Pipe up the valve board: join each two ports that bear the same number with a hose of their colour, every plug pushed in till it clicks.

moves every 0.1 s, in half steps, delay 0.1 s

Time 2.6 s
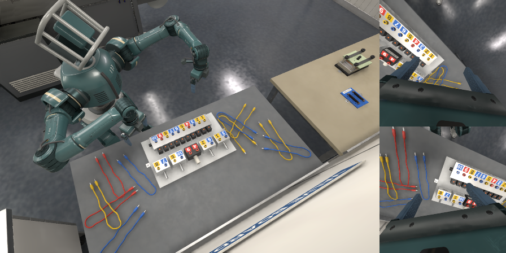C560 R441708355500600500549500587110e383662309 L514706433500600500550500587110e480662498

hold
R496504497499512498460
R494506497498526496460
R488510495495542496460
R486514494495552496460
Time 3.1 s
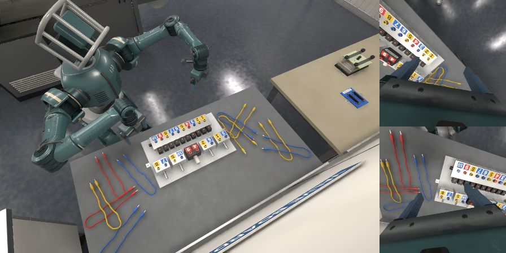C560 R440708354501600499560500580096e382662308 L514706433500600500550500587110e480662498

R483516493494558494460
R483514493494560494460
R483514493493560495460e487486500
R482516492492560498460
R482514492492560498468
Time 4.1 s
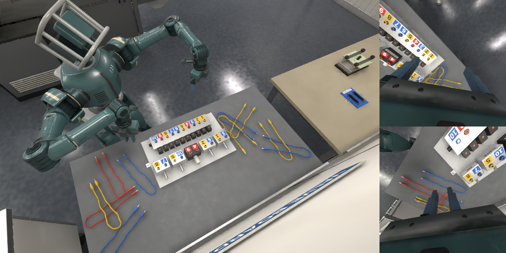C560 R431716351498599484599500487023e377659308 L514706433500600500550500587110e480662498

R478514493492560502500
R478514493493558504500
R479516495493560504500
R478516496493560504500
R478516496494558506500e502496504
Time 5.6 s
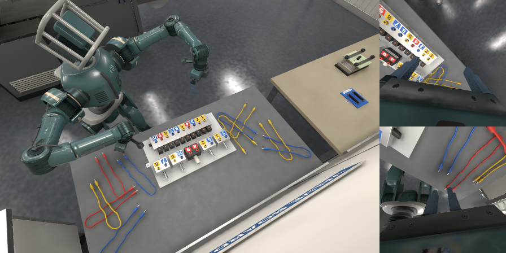C560 R414732349462592507482500402023e375661306 L514706433500600500550500587110e480662498

R486552503502558508500
R490570503504556507500
R495584503506548506500
R499582503505536504500e495554487
R501568502502524504500e502548492
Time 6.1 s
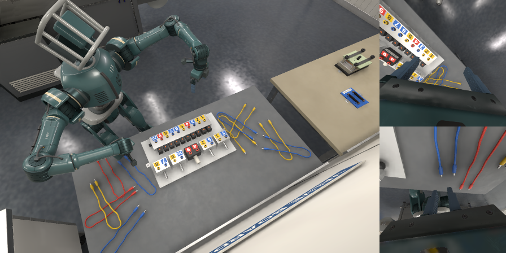C560 R412750349464589528439500421023e370670302 L514706433500600500550500587110e480662498

R501542502501512502500
R500520500500506500500
hold
hold
hold
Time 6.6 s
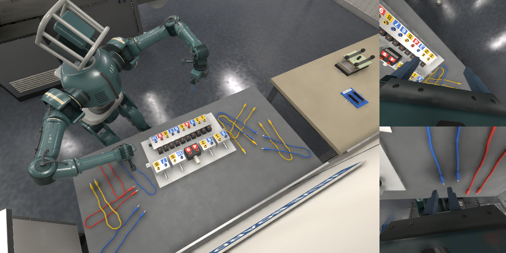C560 R412757350466588532432500427023e370677301 L514706433500600500550500587110e480662498

R499518498501500502500
R500538496501502502500
R500550496503502501500
R501550497503502501500
R499538498
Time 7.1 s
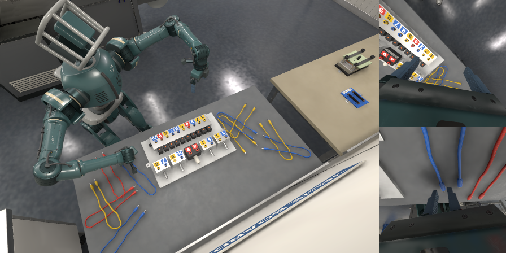C560 R412766349465588534431500428023e372681301 L514706433500600500550500587110e480662498

R500524500
R500510500
R500510500
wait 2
R500506500
R500502500
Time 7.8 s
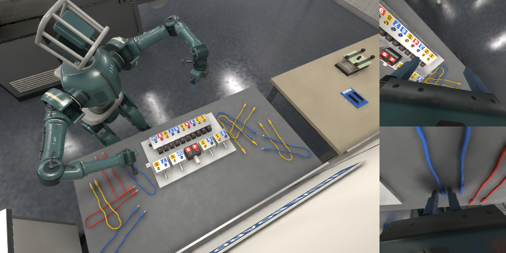C560 R411768349465587534431500428023e373682301 L514706433500600500550500587110e480662498

hold
hold
R500502500500500500477 L500500500500500500460
L500500500500500500460
L500500500500500500460
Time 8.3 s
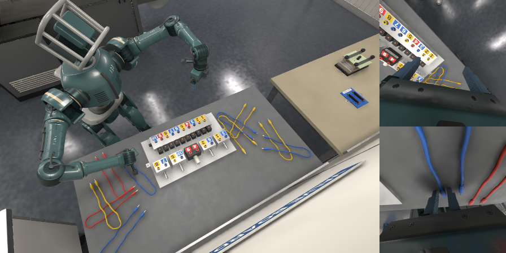C560 R412768349465587534431500428012e373682301 L514706433500600500550500587096e480662498

L500500500500500500460
L500500500500500500460
L502500499500500500460
L502500499500500500463
hold
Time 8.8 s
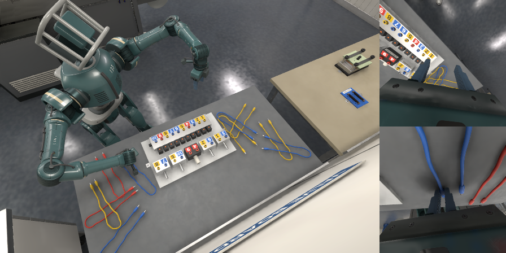C560 R412768349465587534431500428011e373682301 L515706433500600500550500587055e480662498

hold
hold
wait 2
R498500501
R498486501
R498468501499500498500 L498500496501498502500
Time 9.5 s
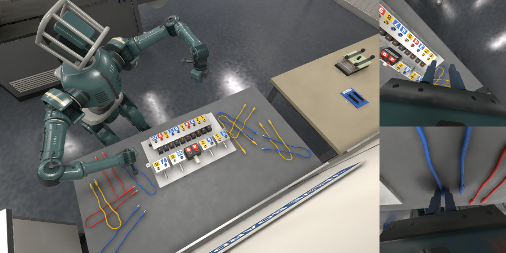C560 R412768349465587534431500428011e373682301 L515706433500600500550500587032e480662498

R501446497495500496500 L493498488504492507500
R502432495490498490500 L488494473506484515500
R502424492484496483500 L481490456510474524500
R504420491479496477500e458450502 L474488443513466534500
R505418488474496473500e454450504 L471486434514462538500
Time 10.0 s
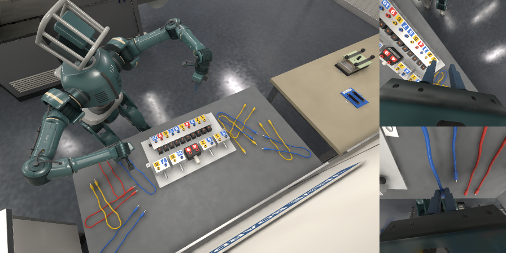C560 R412752348473593525432500427011e366675300 L512705427487599505537500593032e481661490

R507414487472494469500e451454506 L470486432509462538500
R506408486471494468500 L470484432507462539500
R506402486469494467500 L472484431505460538500
R508396485468494465500 L474484430501460540500
R509390486469494462500 L474484430498462539500e492512434
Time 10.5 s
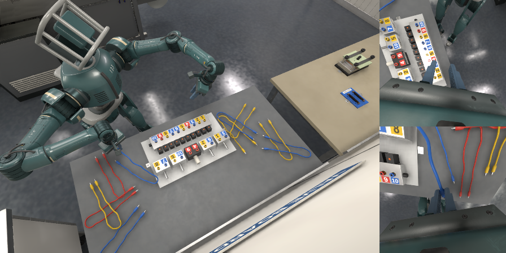C560 R414728344501600499436500423011e353664302 L504701408452587501502500600032e483663467

R509384486471494463500 L475482427496462539500e490508442
R506380486471494463500 L477478426493462538500e493518454
R506376486472494465500 L478480425489462540500
R507372487473494467500e465472519 L480480424487460539500
R508368489476496468500e470470520 L480480424485460535500
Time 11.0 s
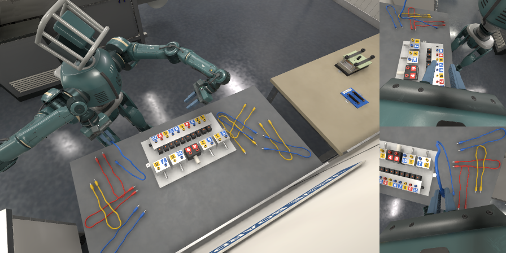C560 R416693340537589473441500419011e339656306 L497695387427562472464500593032e482670452

R506364490476496468500e481478515 L483478425482460534500
R506364490478494471500e493484508 L484478427479462534500
R505364488480494472500e494478514 L487480432480464531500
R506362490480496472500 L491484448484474522500
R504362491480496472500e507476512 L494488467489482513500
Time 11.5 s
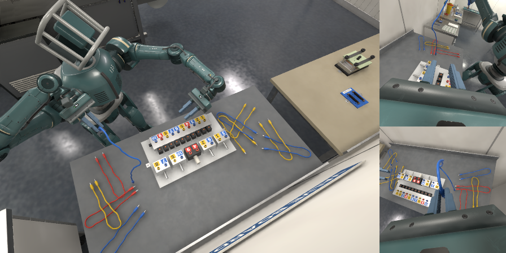C560 R418661337558571461444500417011e336651309 L494690371426536443438499579032e485675458

R504366491481496474500e512478510 L498494483
R504378491484496474500e508478511 L500500496496496502500
R502406495487496480500e502480512
R501438497492498486500
R501472497
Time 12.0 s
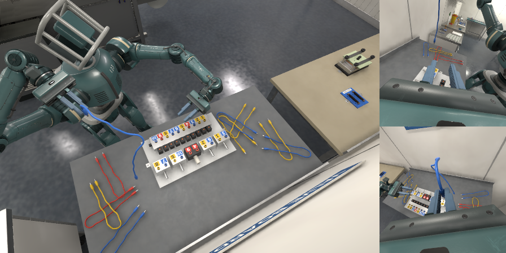C560 R418631336573552455447500415011e338645313 L493689367429530437434500575032e485677461

R503490496499500498500 L502500499
R502500499
hold
hold
hold
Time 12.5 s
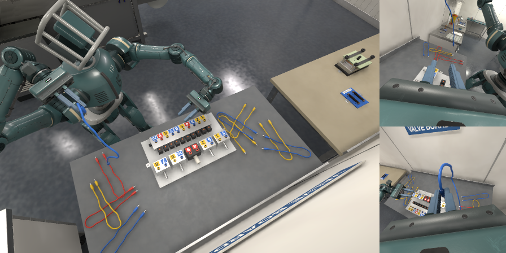C560 R419628335573550454447500415011e338644314 L493689367429530437434500575032e485677460

hold
hold
hold
hold
hold
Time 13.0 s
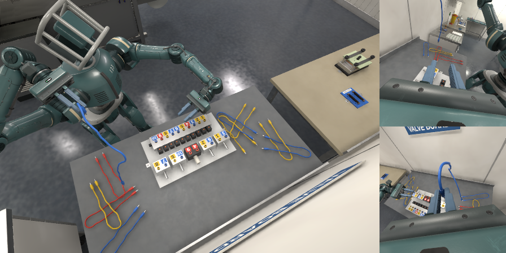C560 R419628335573550454447500415011e338644314 L493689367429530437434500575032e485677460

hold
R500500500499500498500
hold
hold
hold
